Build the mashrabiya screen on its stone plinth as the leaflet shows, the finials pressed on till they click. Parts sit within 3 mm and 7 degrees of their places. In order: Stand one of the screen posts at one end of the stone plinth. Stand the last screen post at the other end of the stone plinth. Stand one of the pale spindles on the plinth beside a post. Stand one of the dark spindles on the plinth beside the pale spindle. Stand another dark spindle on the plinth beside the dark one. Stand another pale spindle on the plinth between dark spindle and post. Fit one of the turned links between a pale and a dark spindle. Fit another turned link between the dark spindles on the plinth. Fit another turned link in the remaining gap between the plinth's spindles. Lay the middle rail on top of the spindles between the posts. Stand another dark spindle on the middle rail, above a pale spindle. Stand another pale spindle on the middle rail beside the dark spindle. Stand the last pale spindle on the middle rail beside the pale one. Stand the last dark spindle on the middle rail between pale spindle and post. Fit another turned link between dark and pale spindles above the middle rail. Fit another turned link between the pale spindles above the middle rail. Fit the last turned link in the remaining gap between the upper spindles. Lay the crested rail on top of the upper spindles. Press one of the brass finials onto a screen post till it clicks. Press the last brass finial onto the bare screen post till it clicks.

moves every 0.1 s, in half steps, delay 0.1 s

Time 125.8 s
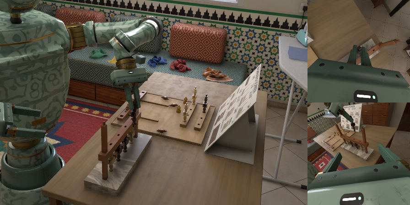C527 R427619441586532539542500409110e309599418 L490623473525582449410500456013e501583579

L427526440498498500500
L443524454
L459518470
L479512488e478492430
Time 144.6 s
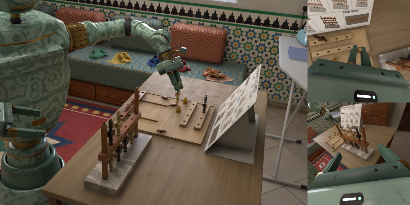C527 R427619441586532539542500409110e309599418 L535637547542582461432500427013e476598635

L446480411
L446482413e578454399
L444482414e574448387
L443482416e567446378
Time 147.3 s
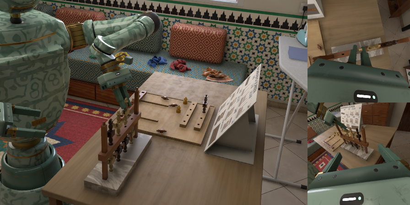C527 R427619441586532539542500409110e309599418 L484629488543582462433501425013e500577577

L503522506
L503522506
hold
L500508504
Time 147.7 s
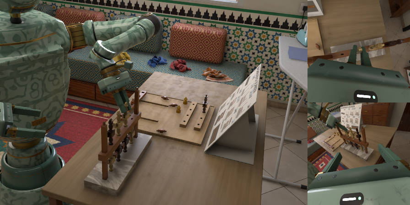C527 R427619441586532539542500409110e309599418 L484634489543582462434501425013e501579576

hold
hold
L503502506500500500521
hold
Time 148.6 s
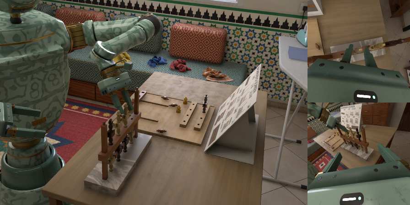C527 R427619441586532540542500409110e309599418 L484634489543582462434501425034e501579576

L482450522500496502500
L486430522502490502500
L516432534502482504500
L552448553502478504500
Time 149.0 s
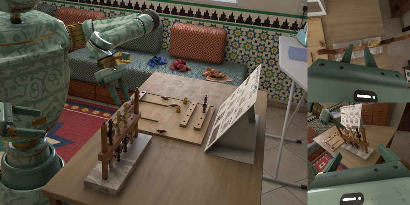C527 R427619441586532540542500409110e309599418 L481626491543582463435500424034e500574577

L580470572502476504500
L591492581502480502500
L595508580500482500500e493506543
L595514580500484498500
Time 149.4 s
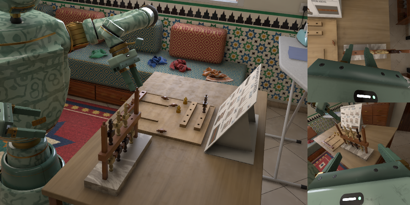C527 R427619441586532540542500409110e309599418 L494617504546584472448500414034e498574593

L593518580500484498500
L591522583500484498500
L589528583500482498500
L588534585500482498500
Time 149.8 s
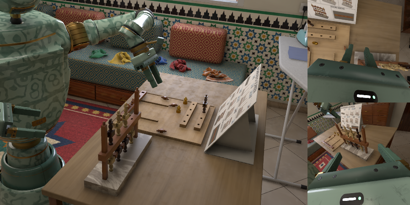C527 R427619441586532540542500409110e309599418 L511619518549584476457499410034e493582611

L586540583502480498500
L582546584502480496500
L578552584500480496500
L576554584500478498500
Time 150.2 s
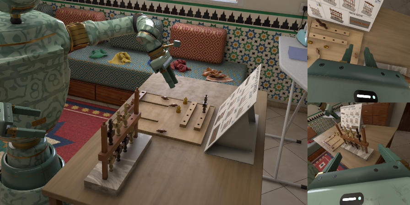C527 R427619441586532540542500409110e309599418 L528626534552583483469500405034e488590622

L573556583500478498500
L573558583500478498500
L573560583500476498500
L571560583500474498500
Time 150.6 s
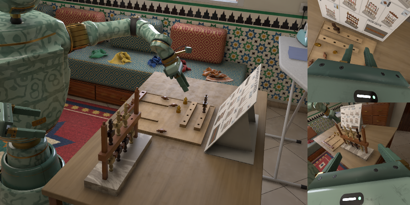C527 R427619441586532540542500409110e309599418 L545638553556583492486499401034e483595629

L571560579500474498500
L571558575500476500500
L561550564500480500500
L546538549500486500500
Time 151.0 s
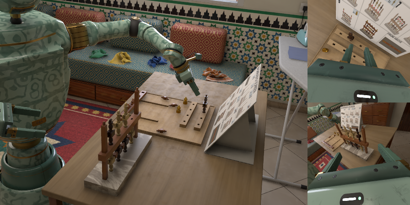C527 R427619441586532539542500409110e309599418 L558648567557582500502499400034e483596629

L527524529
L513514513
hold
hold
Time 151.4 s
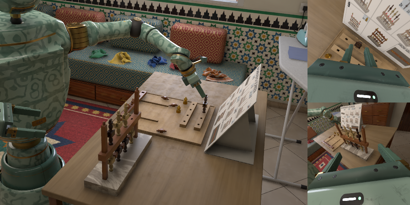C527 R427619441586532539542500409110e309599418 L566655576556582505511499401034e484596627

hold
hold
L502504502500500500500
L500506500
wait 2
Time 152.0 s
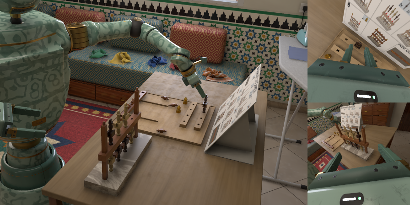C527 R427619441586532540542500409110e309599418 L566655575557582505511499401034e484596627

L504508504
L515522504500500500500
L525536505
L527540505
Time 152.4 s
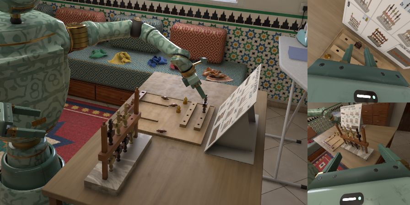C527 R427619441586532540542500409110e309599418 L567656575557582505511499401034e485596626

L523536506
L515522504
hold
L502504502
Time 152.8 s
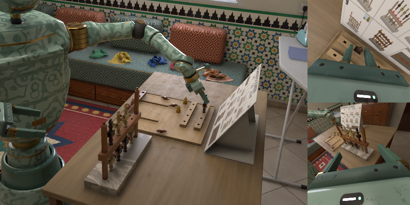C527 R427619441586532539542500409110e309599418 L571662576557582506511499401034e488597622

hold
L502504502500500500466
hold
hold
hold
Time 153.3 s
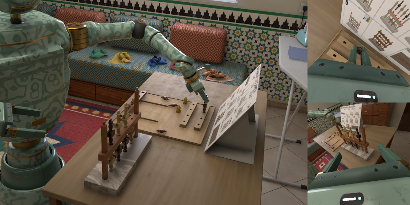C527 R427619441586532539542500409110e309599418 L571662576557582506511500401013e488597622

L502502504
L500484502
L500462496
L493444477498498502500
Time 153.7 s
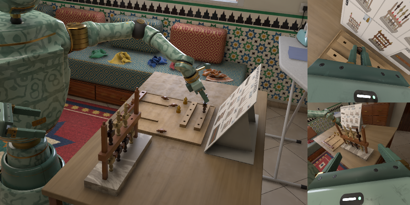C527 R427619441586532540542500409110e309599418 L571662576557582506511500401013e488597623

L487438457
L479434438500496504500
L472436427
L467442421500494502500
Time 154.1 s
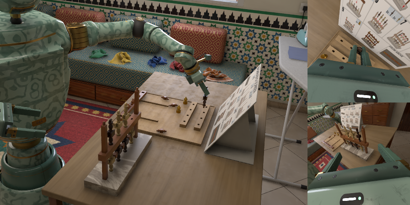C527 R427619441586532540542500409110e309599418 L568648568556583506512499401013e489595622

L463448418500494502500e540462427
L456456414500494502500
L452460413500494500500
L447466415500494498500
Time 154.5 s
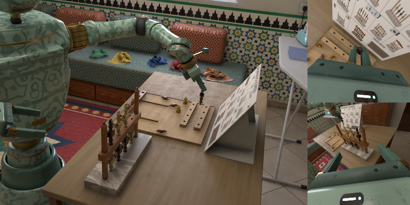C527 R427619441586532539542500409110e309599418 L560636550555583509516499401013e493590613

L445470416500494498500
L437476418
L429480423
L422486430500502500500e518456404
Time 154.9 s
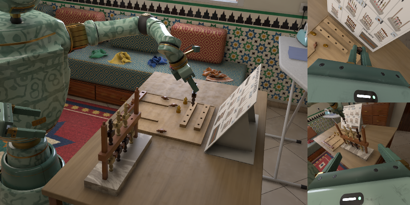C527 R427619441586532539542500409110e309599418 L548629532556582511520499402013e498585602

L416490435500504500500
L413492439500504500500
L411496441500504500500
L411496443500504500500
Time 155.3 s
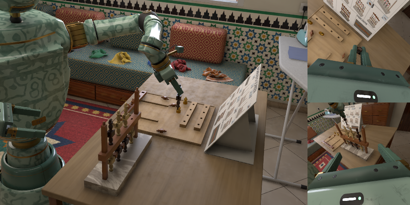C527 R427619441586532540542500409110e309599418 L531626517557582510518499402013e500579591

L410496445500506502500e493458384
L404498452500506502500e487456385
L401502460500504500500e483464383
L401510477500504500500e482474393
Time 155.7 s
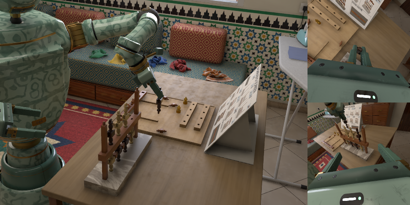C527 R427619441586532540542500409110e309599418 L514625506557582509515500401013e499573577

L407516494500506502500
L427518510
L452518517
L477512515500502502500
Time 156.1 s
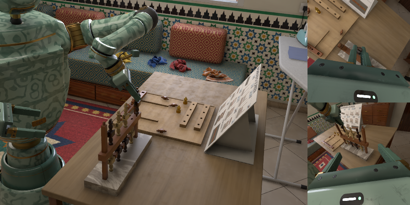C527 R427619441586532540542500409110e309599418 L492627502558581507512500401013e498570567

hold
hold
hold
hold
hold
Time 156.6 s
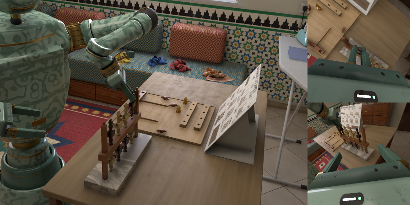C527 R427619441586532540542500409110e309599418 L489628503557582507511500401013e498571566

L501502506
hold
L503500506
hold
hold
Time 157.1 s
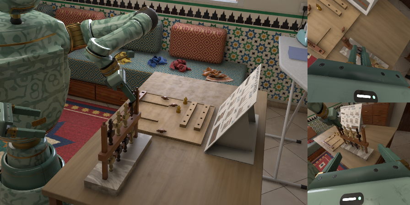C527 R427619441586532540542500409110e309599418 L489628504557582506511500401013e498571566

L501508506500504500500
L501516506500506500500
L503520506
L503520506
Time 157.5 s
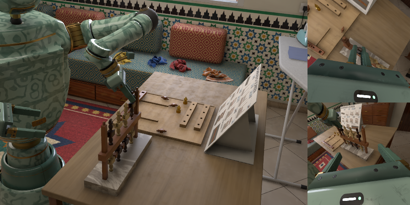C527 R427619441586532540542500409110e309599418 L489630504557582505509500400013e498572567

L502522504
L500522504500502500500
L500516504e491496455
Le489490455
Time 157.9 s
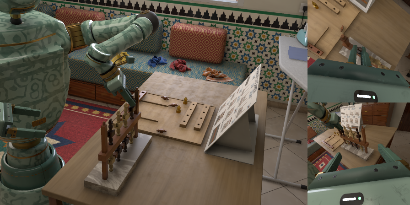C527 R427619441586532540542500409110e309599418 L489634504557582505508500400013e499574566

hold
hold
L503504506500500500521
hold
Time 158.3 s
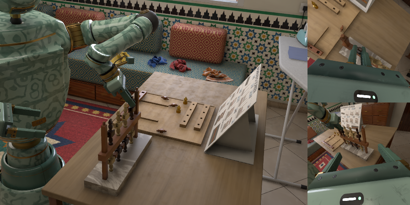C527 R427619441586532540542500409110e309599418 L489634504558582505508500400013e499573566

hold
hold
L500498504
L490484503
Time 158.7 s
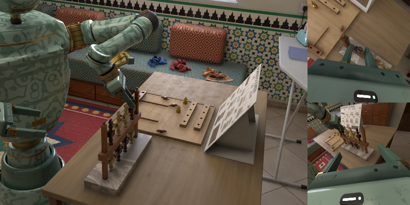C527 R427619441586532540542500409110e309599418 L489634504558582505508500400034e499574566

L480464502498502500500
L481444508498512504500
L490432517501524510500
L503422528502538514500
